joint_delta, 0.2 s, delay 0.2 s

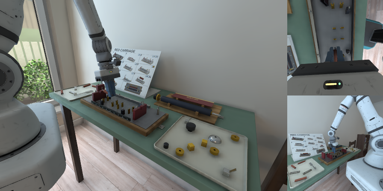R joints -33 22 129 -22 34 123, 408 172 70, 7 -20 -98, -95 -32 0, 11. Torso joints 467. Base. Camera 179 -402 307, 55 75 -37, 81 -58 4

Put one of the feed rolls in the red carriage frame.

R488514496395548611490 B500500500
